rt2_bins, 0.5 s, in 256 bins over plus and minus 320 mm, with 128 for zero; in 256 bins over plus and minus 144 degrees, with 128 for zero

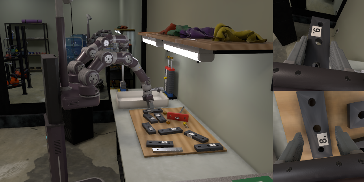R 567 -62 45, 20 -4 -98, -20 -98 0, 70. L 603 609 434, 23 83 -51, 96 -28 -2, 50. Base. Camera -273 -1617 662, 40 88 -26, 91 -42 0

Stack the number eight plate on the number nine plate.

0 128 128 123 128 128 128 65 128 128 110 128 128 128 148 128 128 128
